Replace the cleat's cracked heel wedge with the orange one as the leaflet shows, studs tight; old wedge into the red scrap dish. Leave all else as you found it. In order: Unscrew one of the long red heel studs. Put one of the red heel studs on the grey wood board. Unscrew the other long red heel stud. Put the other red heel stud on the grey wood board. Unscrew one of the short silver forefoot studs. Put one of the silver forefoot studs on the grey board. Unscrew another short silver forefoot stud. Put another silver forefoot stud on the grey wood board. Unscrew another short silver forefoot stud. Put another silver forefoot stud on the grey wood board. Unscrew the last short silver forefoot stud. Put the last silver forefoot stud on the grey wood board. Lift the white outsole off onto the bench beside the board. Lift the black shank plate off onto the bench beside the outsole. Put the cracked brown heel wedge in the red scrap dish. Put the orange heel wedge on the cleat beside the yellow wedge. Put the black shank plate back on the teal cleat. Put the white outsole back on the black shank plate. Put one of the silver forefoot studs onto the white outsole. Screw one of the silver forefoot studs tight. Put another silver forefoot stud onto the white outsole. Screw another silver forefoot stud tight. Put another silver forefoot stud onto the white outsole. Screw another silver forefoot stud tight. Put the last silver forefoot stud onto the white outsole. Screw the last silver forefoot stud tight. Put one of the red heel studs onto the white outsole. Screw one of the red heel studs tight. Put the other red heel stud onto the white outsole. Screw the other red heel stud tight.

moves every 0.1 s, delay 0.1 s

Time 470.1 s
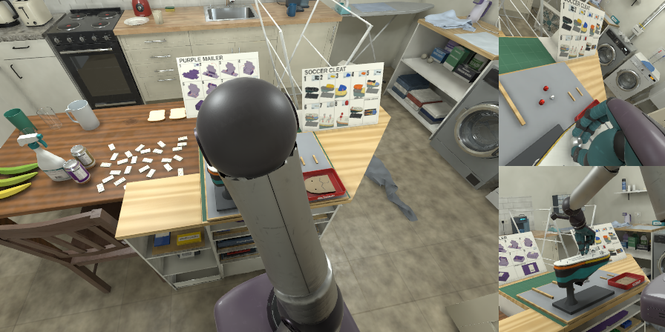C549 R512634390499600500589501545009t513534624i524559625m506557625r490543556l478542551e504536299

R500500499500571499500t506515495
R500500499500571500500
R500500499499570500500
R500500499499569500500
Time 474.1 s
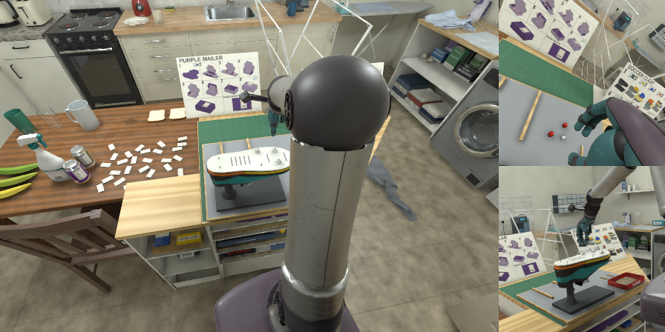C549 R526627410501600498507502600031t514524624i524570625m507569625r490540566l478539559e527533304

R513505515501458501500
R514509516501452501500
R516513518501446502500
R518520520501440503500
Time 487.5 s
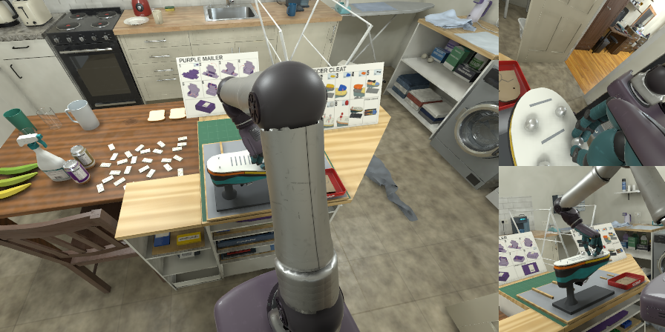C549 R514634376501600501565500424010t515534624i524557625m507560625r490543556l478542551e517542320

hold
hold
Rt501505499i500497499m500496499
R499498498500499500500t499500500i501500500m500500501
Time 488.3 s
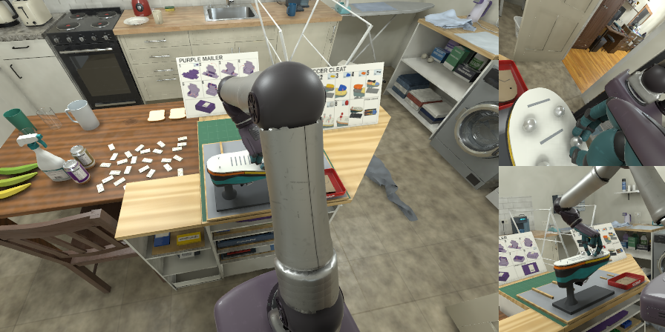C549 R514634375500600500567499426015t516532624i524561625m507562625r490543556l478542551e517542320

R501499499500438500500t500501500i500502500m500501500r500500501
R501499499500432500500t500501500i500502500m500501500r500499502l500499502
R500499499500430500500t499500500r500499504l500499503
R501499499500429500500t499499500i500501500r500497504l501498505
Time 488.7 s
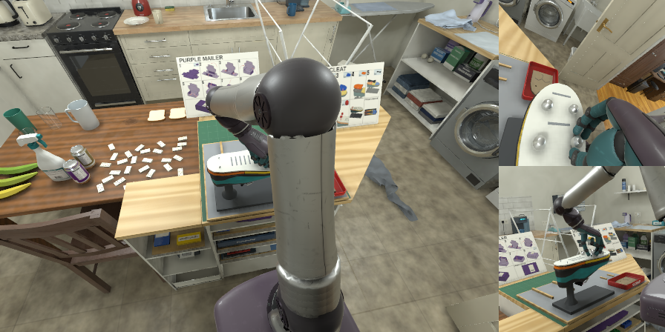C549 R514634376500600500597500477018t516530624i524563625m507564625r490542557l478542551e519537311

R501499499500429500500r500499506l500499503
R501499499501429500500l501498504
R501499498501429500500r500500504l501499504
R501499498501432500500l501499503
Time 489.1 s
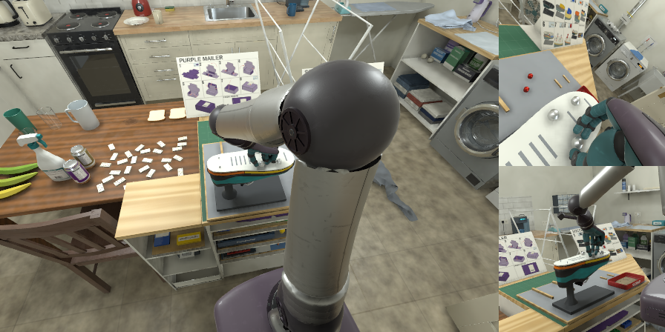C549 R514633376500600499579501562020t515530624i524564625m507565625r490540563l478539557e527530291

R501499498501443500500r500500502l500500502
R501499498501455500500
R501499499501465500500
R502499499501470500500
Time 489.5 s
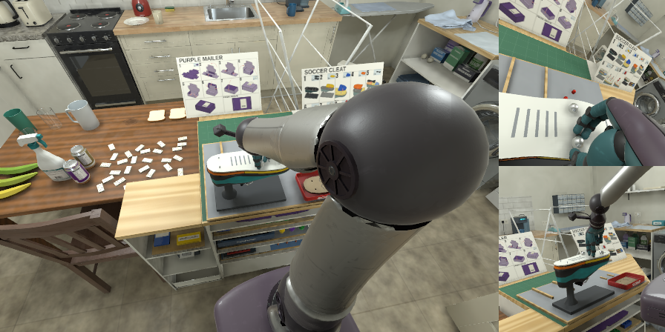C549 R514634376500600499532501595020t515530624i524564625m507565625r490540566l479539559e530528282

R502498500501472501500
R502499500501474501500
R502499501501475500500
R502499501501476500500
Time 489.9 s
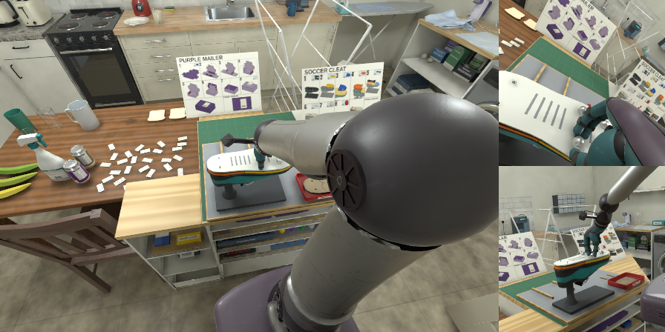C549 R514634375500600499500501600020t515530624i524564625m507565625r490540566l479539560e531528279

R501499501501476500500e507500505
R501499500500476500500
R501499500500474500500
R500499500500467500500e518502514
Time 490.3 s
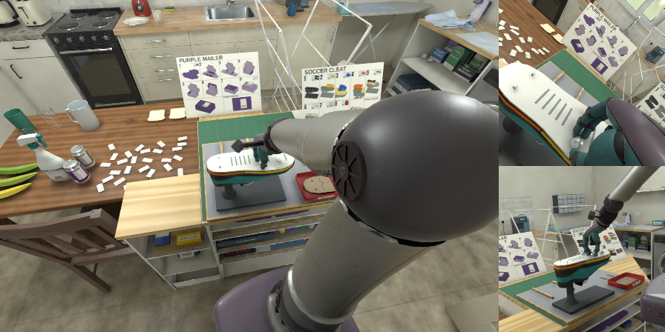C549 R514634375501600499474501597020t515530624i524564625m507565625r490540566l479539560e533528280

R500499500501460501500
R500499500501453501500
R500498501501445502500
R500498500500437501500
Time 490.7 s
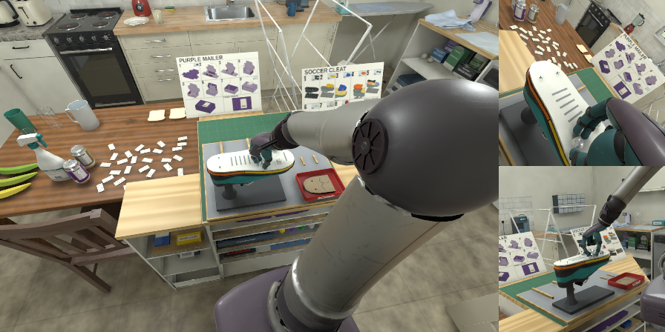C549 R514634375501600499438501578020t515530624i524564625m507565625r490540566l479539560e539529286

R501499500500432501500
R502500499500430501500
R503501499500430500500
R502501499500429500500t500500501
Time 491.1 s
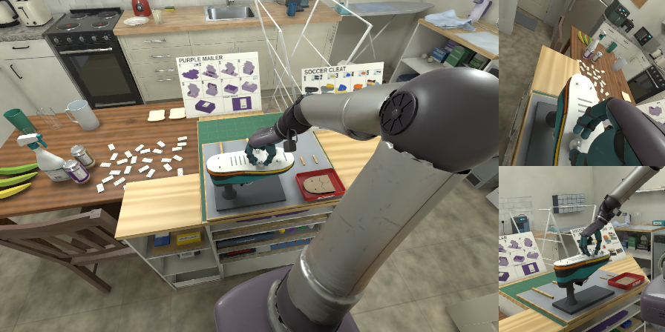C549 R513633376500600500402500518021t515529624i524564625m507565625r490540566l479539560e552535300

R502501499499429499500
R501501499499429499500
R502501500499429499500
R501501500499434499500
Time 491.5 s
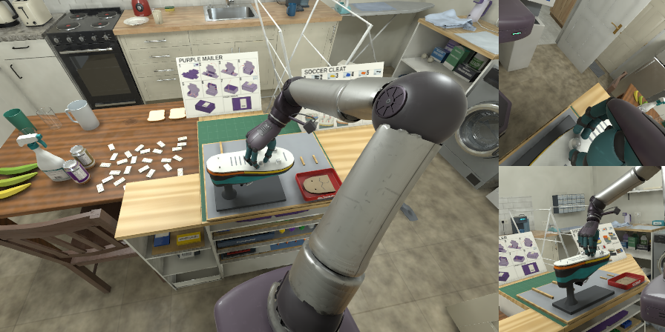C549 R513633375499600501424500434021t515529625i524564625m507565625r490540566l479539560e559547322

R501500500500453498500
hold
R501500499
R500500498500497499500
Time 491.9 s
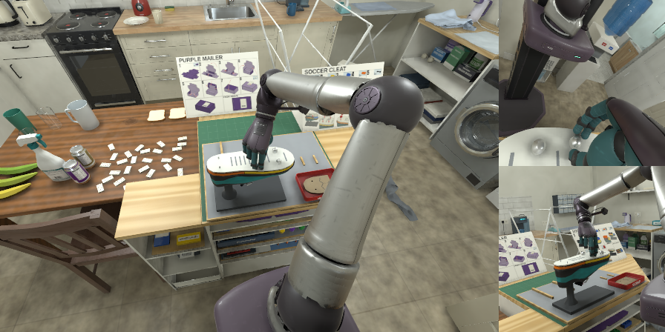C549 R514633375500600500465500406021t515529625i524564625m507565625r490540566l479539560e556551329

hold
R500500499t500503499i500499500m500499500
Rt500507499i500495500m500495500
R501501499
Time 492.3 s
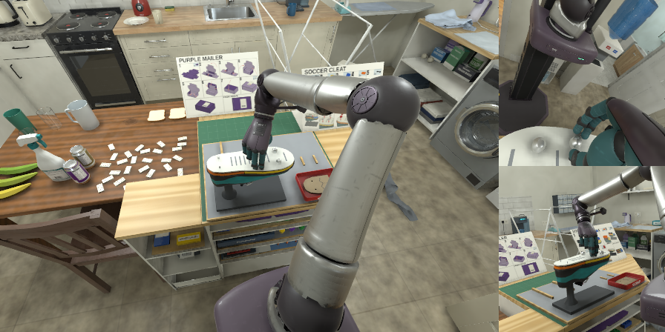C549 R514633375500600500466500406020t515529625i524564625m507565625r490540566l479539560e556551329

R500501499t500502500i500495500m500495500
Rt500498500i500495500m500495500
Ri499500500m500495500
R500500499500501500500t501505499i499498499m499500499
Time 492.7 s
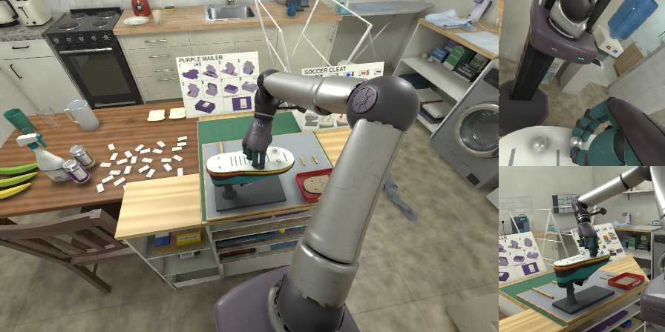C549 R514634375500600500466500406013t515531625i525559626m507558626r490540566l479539560e556552329

R501500500500505500500t501511497i499497498m499499498r500500498l500500498
R501500500500510500500t501512497i499494498m499497498r500500497l501500497
R501500499500524500500t501510497
R500499498500543500500r500500497l501501497
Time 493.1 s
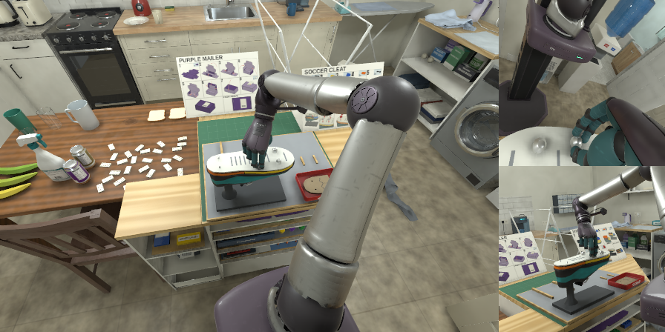C549 R514634376500600500462500407011t514534624i524560625m506558624r490540564l479539558e556551329

R501499498500558500500r500500497
R501499498500566501500t502510498i499494498l500500498
R501499499501569501500t503511497i499494498r500500497l500500498
R500499499501571501500l500500498
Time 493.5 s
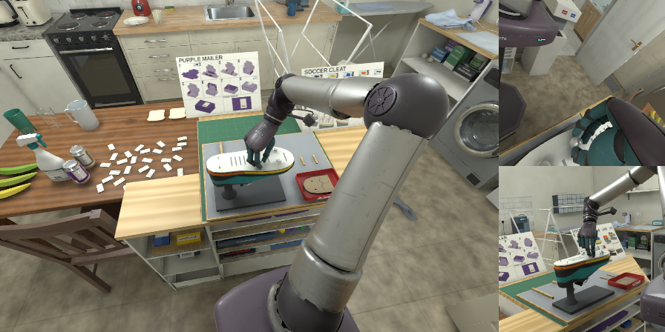C549 R514634375501600500420500441010t513533624i524559625m506557625r490540561l479540555e559546319

R500499499500571500500r500501497l500501498
R500499499500571500500
R500499498500571500500
R500500498501571500500r499501499l500501499
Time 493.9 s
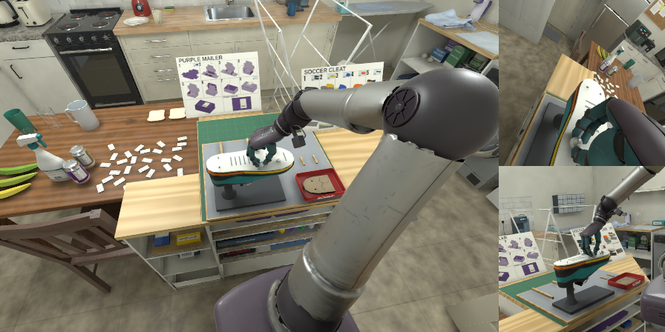C549 R514634376501600499401501515010t513533624i524558625m506557625r491541558l479540553e553535302

R500499498501564500500
R500499498502553500500
R500499498501543500500t504511497i498494498r500501499l500501499
R500500498501538500500
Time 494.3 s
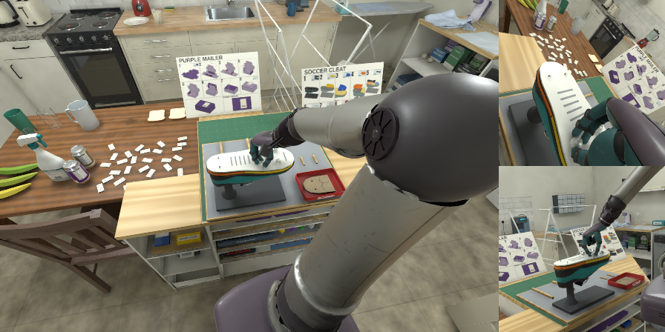C549 R514634376500600499436501577010t513533624i524558625m506557625r490542557l478541552e540529287

R500500498501533500500
R499499499501529500500
R499499499501526500500
R499499499500524500500
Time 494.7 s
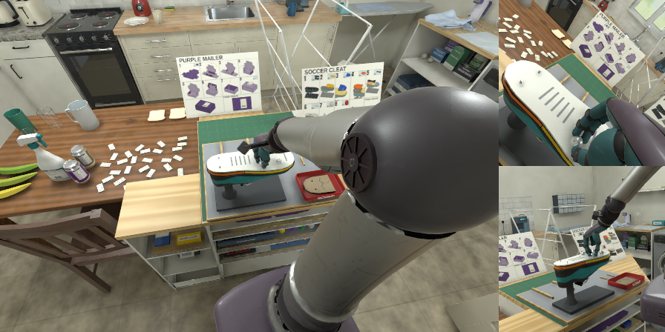C549 R515634376500600499471501596010t514534624i524559625m506557625r490542556l478542551e534528281

R499499499500523500500
R499499499500523499500
R499500499501525499500e493500501
R499499499501529499500
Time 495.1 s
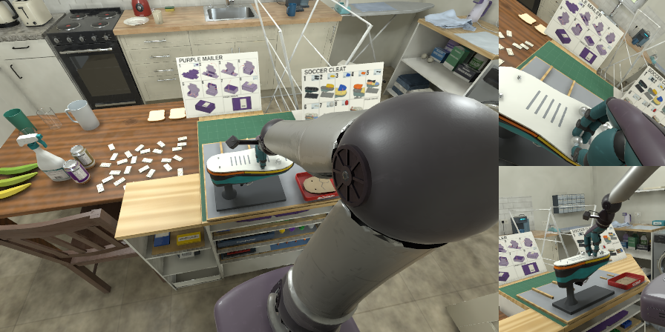C549 R514634375500600499498501600010t514534624i524559625m506558625r490542556l478542551e532528279

R499499499501533499500
R500499500501537499500
R500499500501544499500
R500499500501554499500
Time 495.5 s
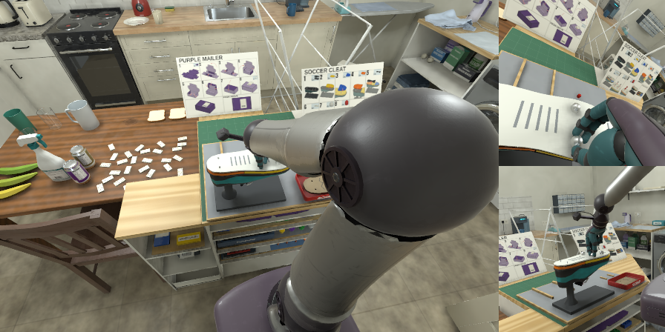C549 R514634375500600499531501595010t514534624i524560626m506558625r490542556l478542551e530528281

R499499500501563499500
R499499500500568499500
R499499500500570499500
R500499500500571499500
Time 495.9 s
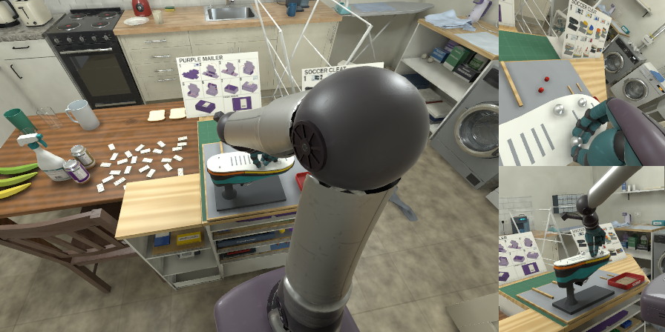C549 R514634375499600500582501557010t514534624i524560626m506558625r490542556l478542551e526530293

R500499500499571499500
R500499500499570499500e482522550
R500499500499570499500
R500499500499570499500
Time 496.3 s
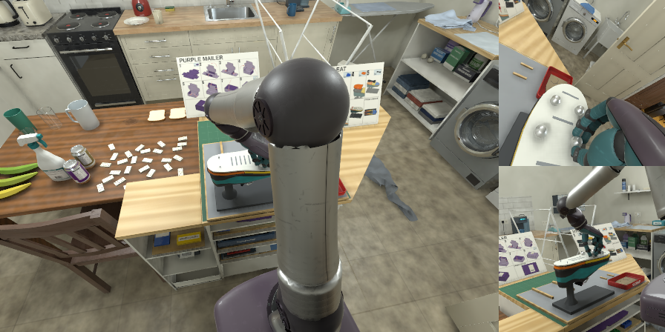C549 R514634375499600501598501481010t514534624i524560626m506558625r490542556l478542551e518536309

R500499499499557500500t504510497i498492497
R500499499499536500500
hold
R501499499
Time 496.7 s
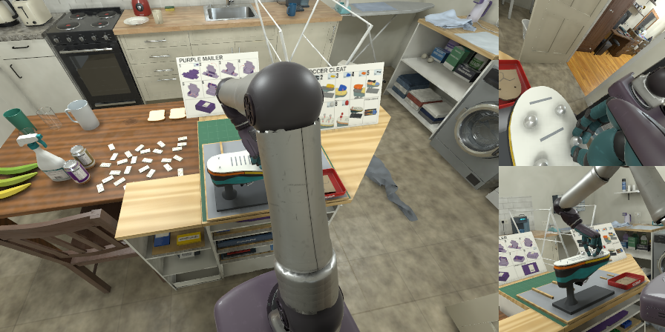C549 R514634375500600500566500425010t514534624i523560625m506557625r490542556l478542551e516542319

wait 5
R502499499t501511496m501499499
hold
hold
hold
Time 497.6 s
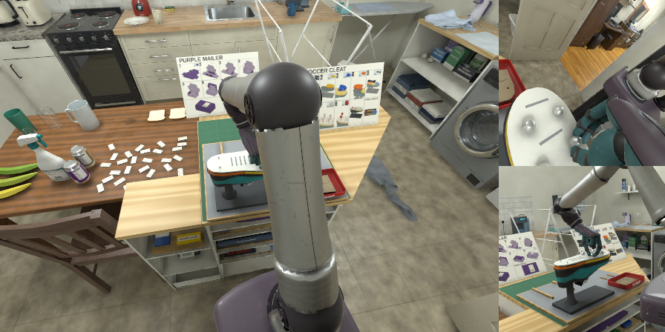C549 R514634375500600500563500422010t514534624i523560625m506558625r490542556l478542551e516542320

R502498500t501508498i499494498
R502497500500499500500t500502500i500498500m500499500
R502497500500494500500t500499500i500502500m500501500
R501497500500486500500t500497500i500504500m500503500
R501499499500468500500t501497500i500504500m500503500
R501499499500451500500
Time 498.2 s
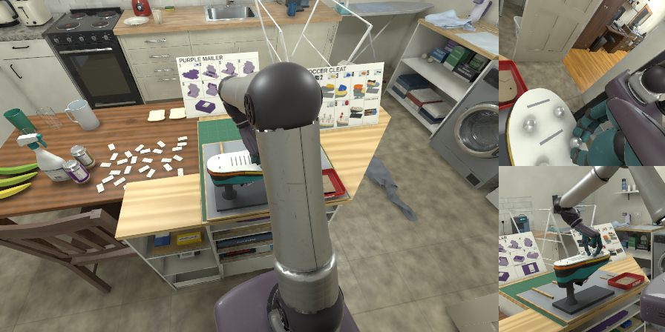C549 R514633375500600500567500426014t514531624i523561625m507560625r490542556l478542551e516542319

R501499499500438500500t500499500e510481466
R500499499500432500500i500501500m500502500r500499502l500499501
R500499499500430500500t500499500m500503500r500497503l501498504
R500499499500429500500r500498506l500499503
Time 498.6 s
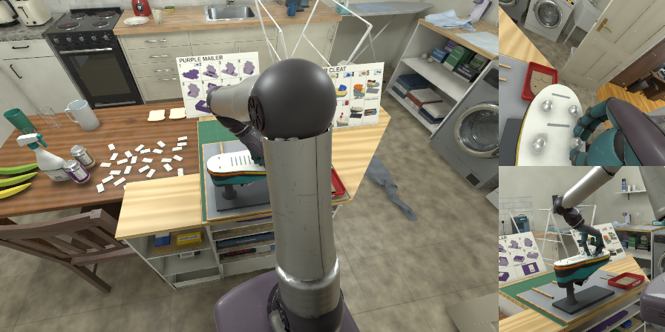C549 R515633376500600500597500477018t514530624i523564626m507562625r490542556l478542551e518537310

R500499498500429500500r500499504l501498505
R501499498500429500500r500500503l500500503
R501500498501429500500r500500502l500500503
R500500498501431500500r500500502l500500502
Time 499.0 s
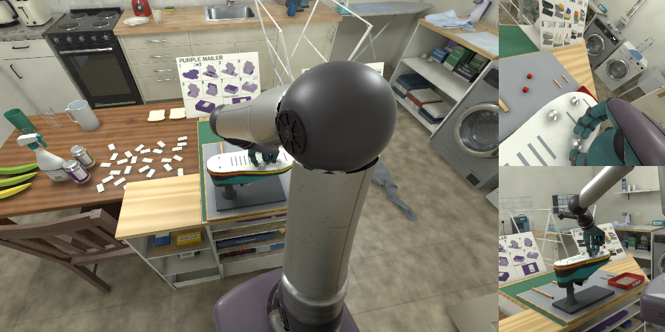C549 R514633376500600499585501553021t514529624i523564626m507565625r490540562l478540556e525531294

R501499498501442500500r500500502
R501499498501456500500r500500502
R501499499501466500500r500500502l500500501
R501499499501471501500
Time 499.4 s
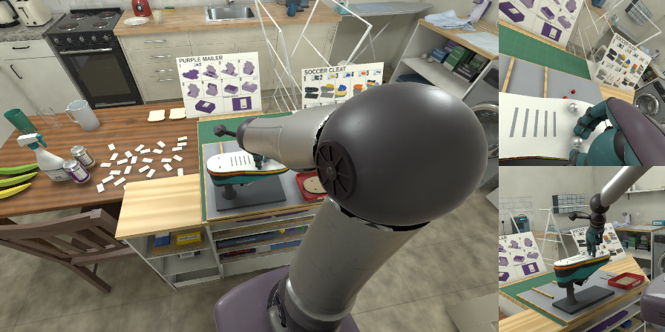C549 R514634376501600499532501595021t514529624i523564626m507565625r490540564l478540558e530528282

R501499500501472501500
R501499500501474501500l501499501
R502499500501475500500
R502499500501476500500
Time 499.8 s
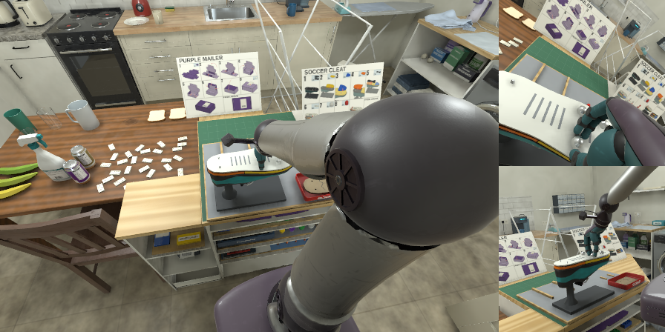C549 R514634375500600499501501600021t514529624i523564626m507565625r490540566l478540559e531528279

R502499500501476500500
R501499501500476500500
R500499501500476500500e509501508
R500499500500471500500
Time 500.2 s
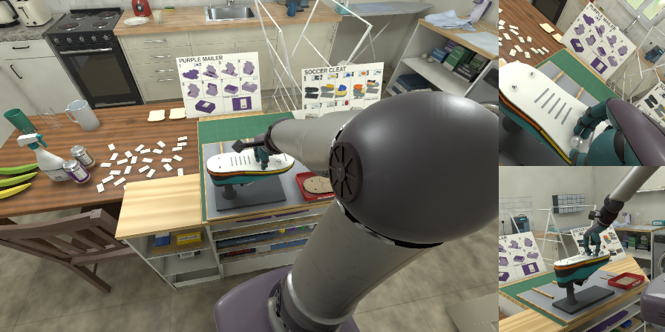C549 R515634375501600499475501597021t514529624i523564626m507565625r490540566l479539560e532528280

R500499500501463501500
R500498500501456501500
R500498501501447501500e529506534
R500499500500439501500
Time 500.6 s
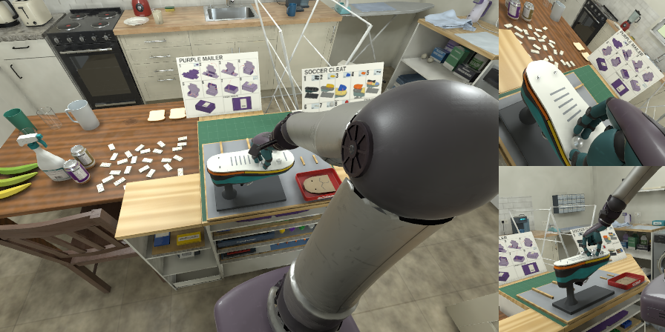C549 R514633375501600499441501581021t514529624i523564626m507565625r490540566l479539560e536529285

R501499500500433501500
R502500499500431501500
R502500499500430501500
R502500499499429500500
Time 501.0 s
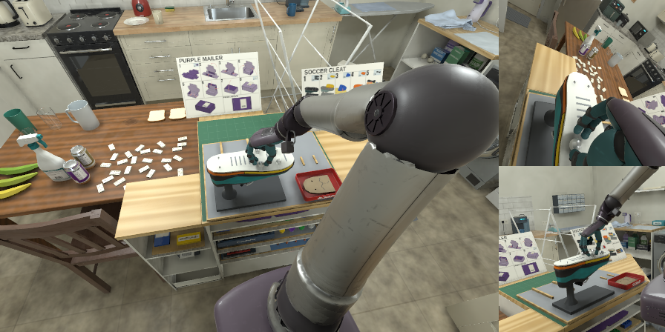C549 R514633376501600500403500523021t514529624i523565626m507565625r490540566l479539560e547533299

R502500499499429500500
R502501499499429499500
R502501499500429499500
R501501499500431499500
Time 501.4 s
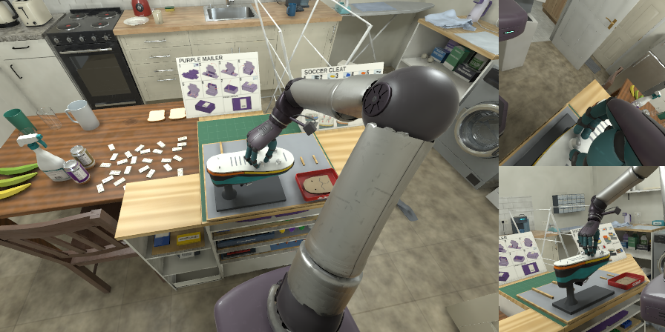C549 R514633375499600501415500447021t514529624i523565626m507565625r490540566l479539560e554542317

R501500499499447499500
R500500500499469498500
hold
R500500499500495499500
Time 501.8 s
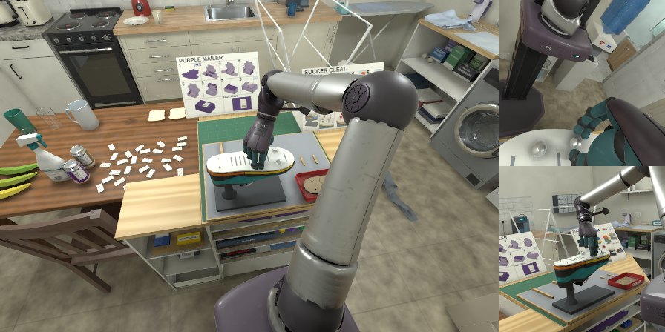C549 R514633375499600500462500407021t514529624i523565626m507565625r490540566l479539560e553549327

hold
hold
hold
Rt501505500i500495500m500495500
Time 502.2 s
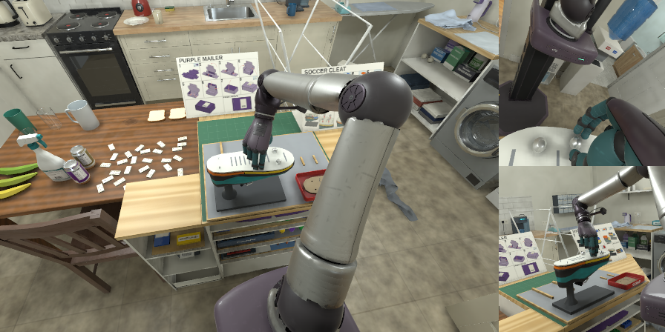C549 R514633375500600500466500406021t514529624i523565626m507565625r490540566l479539560e552549328

R500501499
Ri500494500m500495500
Rt500499500i500494500m500495500
R501500499500501500500i500499500m500495500
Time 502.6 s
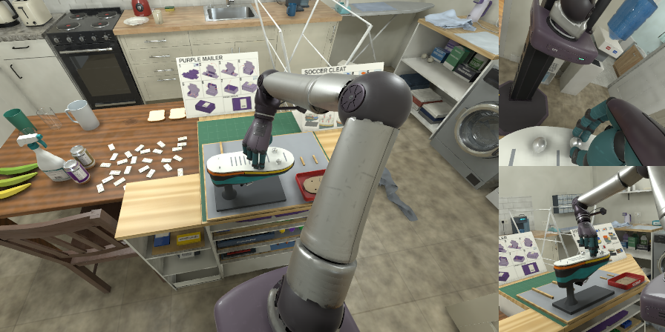C549 R514634375500600500466500406013t515532624i523560626m507560625r490540566l479539560e552549328

R501500499500503500500t500503500i500497499m500499500
R501500500500507500500t501509498i499496498m499499499r500501499l500500499
R501500500501514500500t501513497i499494498m499497498r500500497l500500497
R501500499501531500500t501510497l501500497
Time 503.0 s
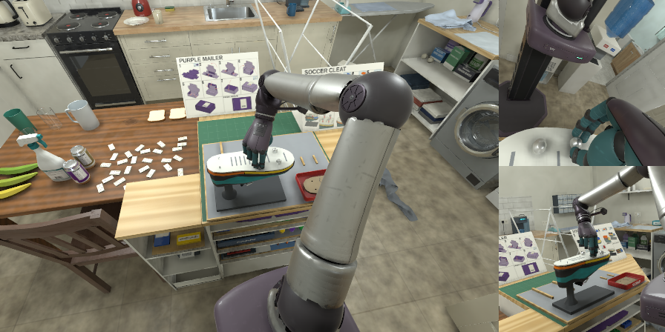C549 R514634375500600500462500407011t515533624i524559626m506559626r490540565l479539559e552549328

R500499499501549500500m500496498r500500497
R501499499500562500500t502509497r500500497l501501497
R501499499500568500500t503510497i499494498
R501499499500570501500i499493498m500496498r500500497
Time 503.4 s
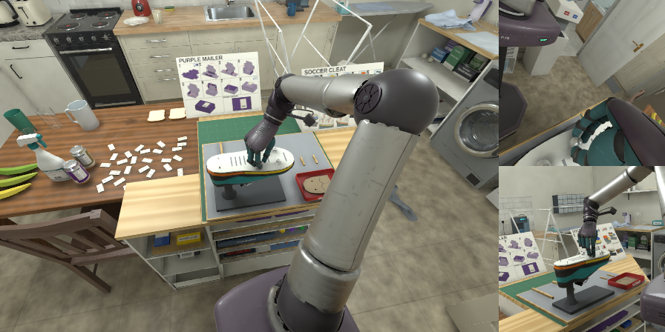C549 R514634375501600500421501439010t514533624i524559626m506558625r490540561l479540556e554545321

R501499499500571501500r500500497l500500498
R501499499501571501500l500500498
R501499499501571500500
R501500499501571500500t503511497r500501498l500501498
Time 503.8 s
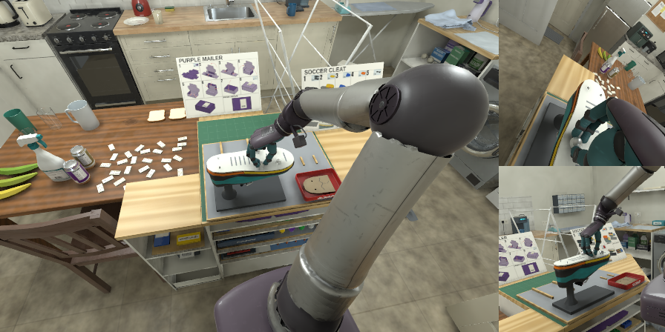C549 R514634376500600500401500513010t514533624i524558626m506558625r491540558l479540553e551536305

R501500498501569500500
R501499498501560500500
R501499498501549500500r499501499l500501499
R501500498501540500500
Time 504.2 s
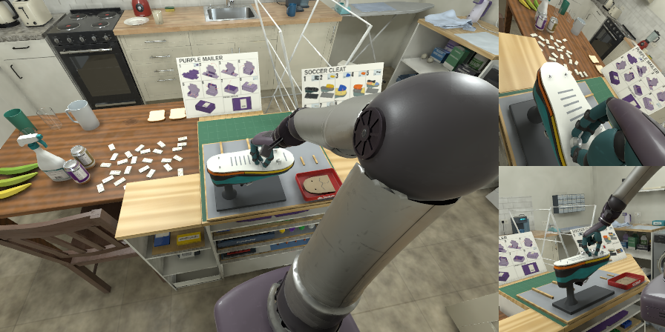C549 R515634376501600499436501577010t514533624i524558626m506558625r491541557l479541551e540530288

R500500499501535500500
R500500499501531500500t504510497i498493497r500502500
R500499499501527500500
R500499499501524500500
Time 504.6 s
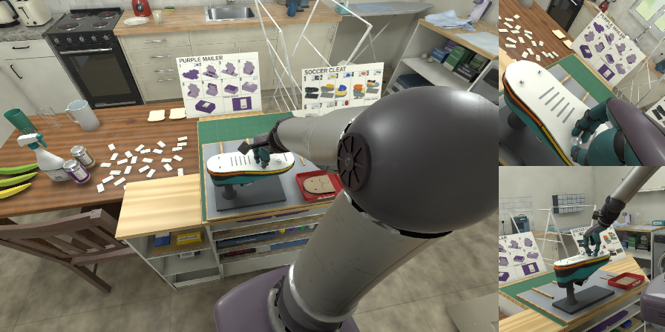C549 R515634376500600499474501596010t515534624i524559626m506558625r490543556l478542551e533528281

R500499499500523500500
R500499499500523500500
R500499499500523500500
R500500499500527500500
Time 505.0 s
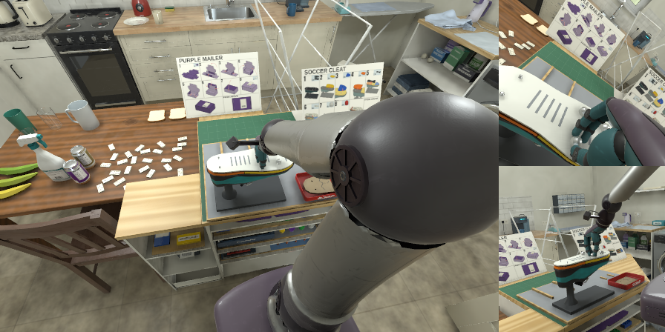C549 R514634375500600499496501600010t515534624i524559626m506558625r490543556l478542551e532528279

R500499499501531500500
R500499500501535500500e493501509
R500499500501538499500
R500499500501547499500
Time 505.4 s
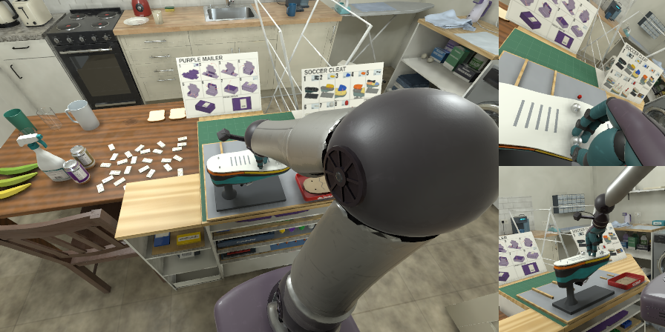C549 R514634375499600499529501596010t515534624i524559626m506558625r490543556l478542551e531528281

R500499500501557499500
R500499500501565499500
R500499500500569499500
R500499500500571500500
